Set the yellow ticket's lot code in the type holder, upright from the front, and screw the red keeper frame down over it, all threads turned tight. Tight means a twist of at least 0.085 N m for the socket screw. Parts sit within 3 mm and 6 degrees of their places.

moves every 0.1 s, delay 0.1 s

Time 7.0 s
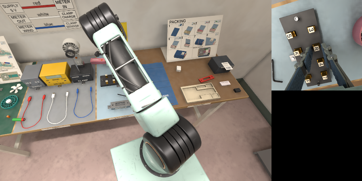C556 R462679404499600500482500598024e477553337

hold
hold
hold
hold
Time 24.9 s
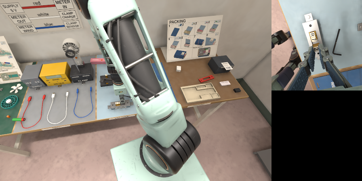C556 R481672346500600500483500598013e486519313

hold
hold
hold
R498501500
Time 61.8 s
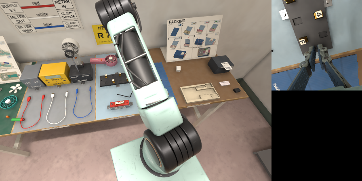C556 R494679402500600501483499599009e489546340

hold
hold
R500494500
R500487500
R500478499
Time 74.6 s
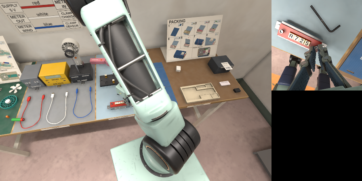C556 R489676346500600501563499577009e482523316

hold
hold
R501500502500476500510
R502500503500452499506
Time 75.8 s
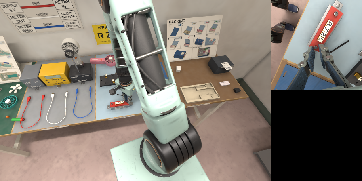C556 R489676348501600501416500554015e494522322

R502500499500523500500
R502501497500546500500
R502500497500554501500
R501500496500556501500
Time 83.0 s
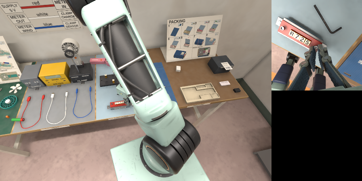C556 R489676346500600500560500580009e482524316

hold
hold
R501500502500476500510
R501500503500452499506
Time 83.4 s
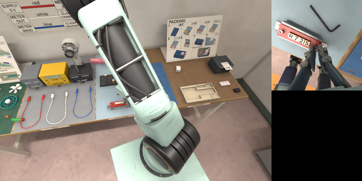C556 R490676346500600500559500581009e480524315

R501499504500445499500
R501500503500444500500
R500500504500443500500
R499500504500444500500
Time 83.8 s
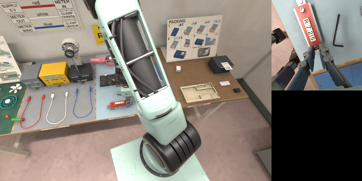C556 R490676347500600500479500598015e488523319

R497500503500444499500
R497500502500449499500
R498500501500469500500
R500500500500494500485
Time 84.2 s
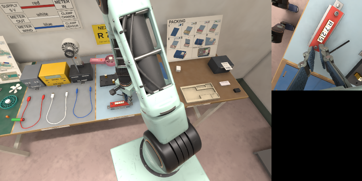C556 R489676348500600501416500554015e493522322

R502500499500522500500
R502500498500546501500
R502500497500555501500
R502500497499557500500
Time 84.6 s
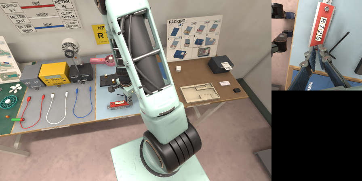C556 R489676348500600501445499584009e492522321

R501500496499557500500
R500500496500556500500
R500500496500557500500
R499500497500552500500
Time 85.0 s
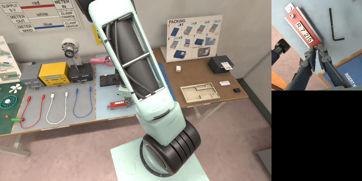C556 R490676347500600500518500598008e485523318

R499499498500531500500
R500499500500507500510
R501499501500478500507
R502500502500454499500
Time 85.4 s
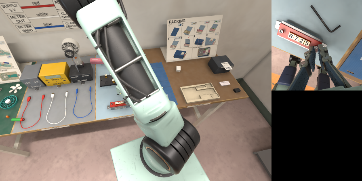C556 R490676346500600500558500581014e480524315

R501500504500445499500
R499500504500443500500
R499500504500443500500
R499500504500444500500
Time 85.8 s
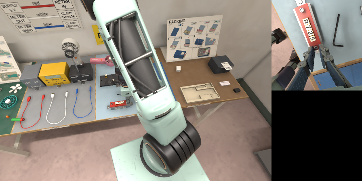C556 R490676347500600500479500598015e487523319

R498500503500444500500
R498500502500447499500
R498499502500469500500
R499499501500493500484
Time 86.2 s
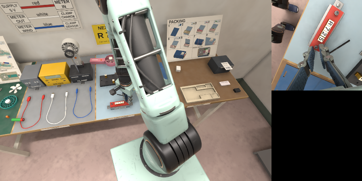C556 R489676348501600501416500554015e492522322

R502500499500523500500
R502501497500546500500
R502501497500555501500
R501500496500556501500
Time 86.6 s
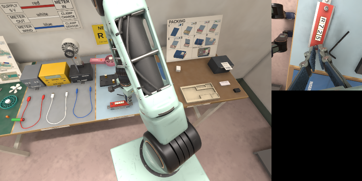C556 R490676348500600501445500584009e491522321

R500500496500557500500
R500500496500556500500e484503492
R499500496500556500500
R498500497500552501500
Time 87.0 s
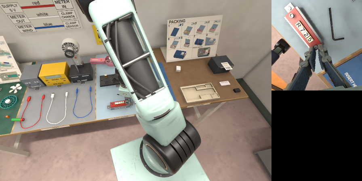C556 R490676346500600500529499596009e485523318

R499500498500532501500
hold
hold
hold
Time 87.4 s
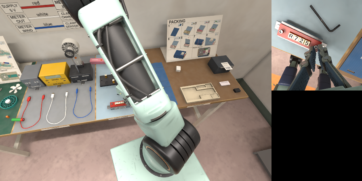C556 R489676346500600501563500577009e480524315

R501500502500476499510
R501500503500452499506
R500501504499445500500
R500501504499444500500
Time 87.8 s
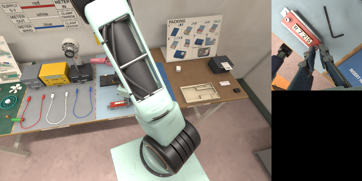C556 R490676346501600500522499597014e483523317

R500501504500443500500
R499500503500444500500
R498500503500445500500
R497500503500448500500
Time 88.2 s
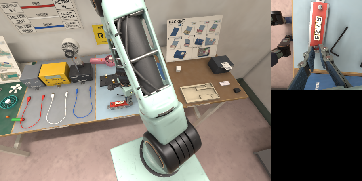C556 R489676348500600500441500580015e490522321

R498500502500467500500
R499500500500493500485
R501500499500523500500
R502500498500546500500
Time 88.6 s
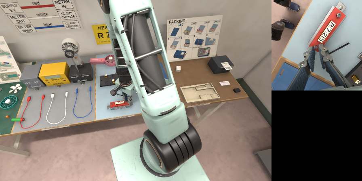C556 R489676348500600500417500556010e493522322

R502500497500555500500
R502500497500556500500
R501500496500556500500
R501500496500557500500
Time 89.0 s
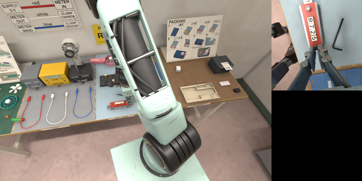C556 R490676347500600500485500599009e488523320

R500500496500557500500
R499500497500551500500
R500499498500532500500
R500499499500506500510
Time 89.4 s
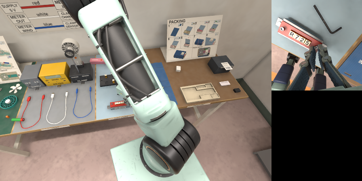C556 R489676346500600500556500583009e480524315

R501499501500478500506
R502499503500455499500
R501500504500445499500
R500500504500442500500
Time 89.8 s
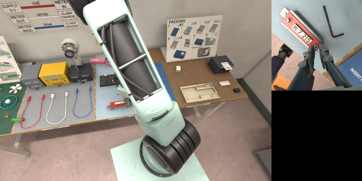C556 R490676347501600500523500597015e482524317

R499500504500443500500
R498500503500444500500
R498500503500444500500
R498500503500448500500
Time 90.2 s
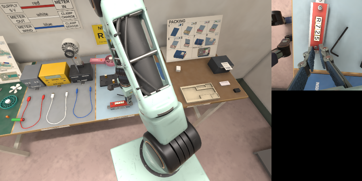C556 R489676348500600500449500586015e490522321

R498500502500468500500
R499500500500494500485
R501500499500523500500
R503500498500546500500
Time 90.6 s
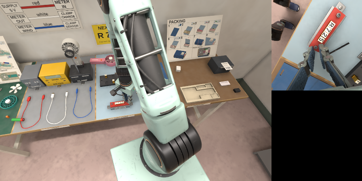C556 R489676348500600500418500557012e493522322

R502500497500556500500
R502500497500556500500
R501500496500555500500
R500500496500557500500
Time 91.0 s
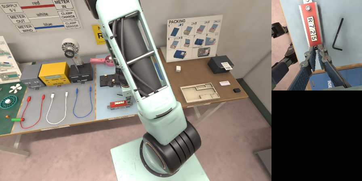C556 R490676347500600500475500597008e488523320

R500500496500556500500e485503491
R499500497500552500500e485503491
R500500498500532500500
R500500499500511500500
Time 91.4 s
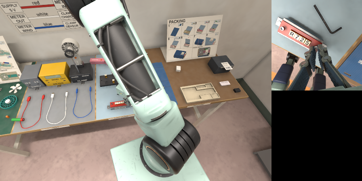C556 R489676346500600500556500583008e481524316

hold
hold
R501500501500476500510
R502499503500452500506
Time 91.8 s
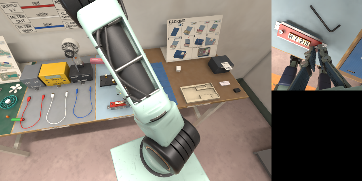C556 R490676346500600500560500580009e480524315

R501499504500444500500
R499500504500443499500
R499500504500444499500
R499500504500443500500
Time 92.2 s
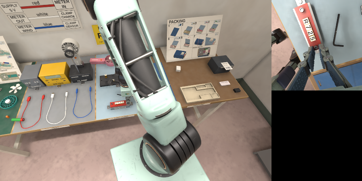C556 R490676347501600500479500598014e487523319

R498500504500444500500
R497500503500448500500
R498500501500469500500
R500500500500493500485
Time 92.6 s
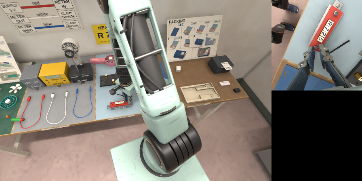C556 R489676349500600500416500554015e493522322

R501500499500523500500
R502500498500546500500
R502500497500555501500
R501500497500556501500
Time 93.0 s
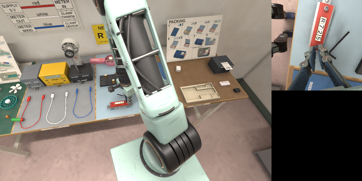C556 R490676348500600500446500584009e491522321

R501500496500556500500
R500500496500557500500
R499500496500557500500
R499500497500552500500
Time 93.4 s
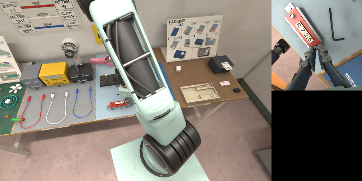C556 R490676347500600500518500598009e485523318

R499499498500532500500
R500499500500507500510
R501499501500478500506
R501499503500454500500
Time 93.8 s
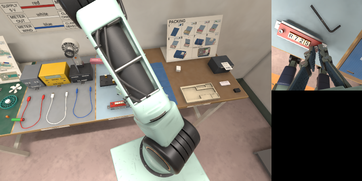C556 R490676346500600500558499582014e480524315

R501500504500445500500
R500500504500444499500
R499500504500443499500
R499500503500444500500
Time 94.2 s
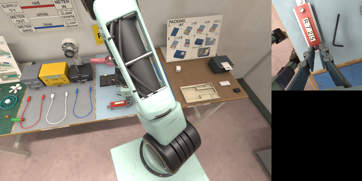C556 R490676347500600501490500599015e487523319

R499500503500443500500
R498500503500448499500
R497500502500469499500
R499500500500494500485
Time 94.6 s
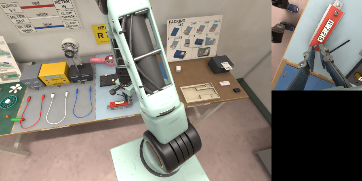C556 R489676348501600501419500559015e492522322

R501500499500523501500
R503500498500545501500
R502500497500555501500
R502500497500557500500
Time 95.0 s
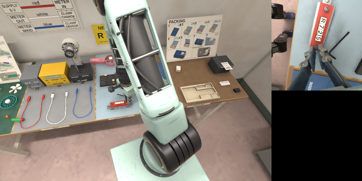C556 R490676348500600501446500584009e491522321

R501499496500556500500
R500499496500556500500
R499499496500556500500
R499499497500552501500
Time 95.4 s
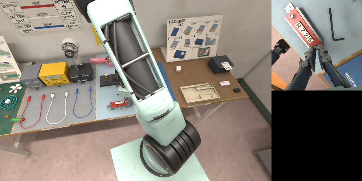C556 R490676346500600501519499598008e484523317

R499499498500532501500
hold
hold
hold
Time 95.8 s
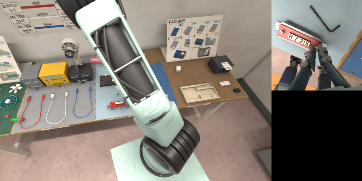C556 R489676346500600500563500577008e479524315

hold
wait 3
R501498501500476499510
R502498502500452499507
R501499503500444500500
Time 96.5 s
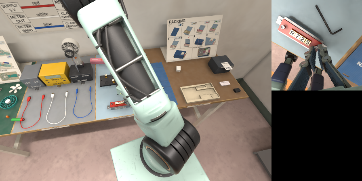C556 R490676346501600500543499590011e480524315

R500499503499443500500
R500499504500443500500
R499499503500443500500
R498500503500444500500
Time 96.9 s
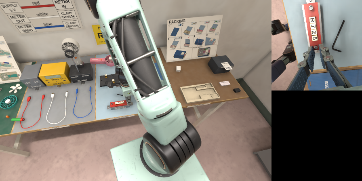C556 R490676348500600500459500591015e488522319

R497500503500448499500
R498500502500468499500
R500499501500493500484
R501500499500523501500
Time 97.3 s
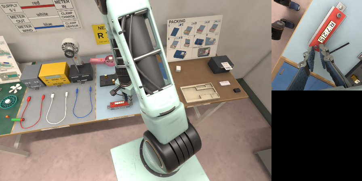C556 R489676349501600501414500551015e492522322

R502500497500546501500
R502500496500554500500
R501500496500556500500
R501500496500557501500
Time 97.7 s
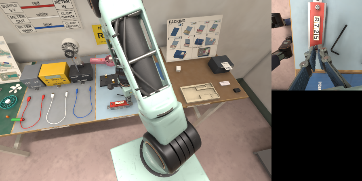C556 R490676347500600501465500594008e489522320

R500500496500556501500
R499500496500555500500
R498500497500551500500e481504490
R499500498500531500500
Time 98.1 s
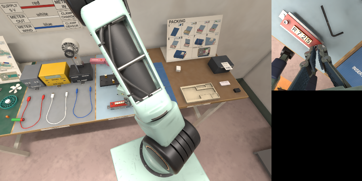C556 R490676346500600501548499588008e482524316

R500500500500507500510
R500500501500480500507
R500500502499459500500
R501500504500449500500
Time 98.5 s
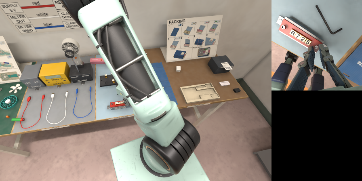C556 R489676346500600500545500589015e480524315

R500500504500447500500
R499500503500448499500
R498500502500449499500
R498500502500448500500
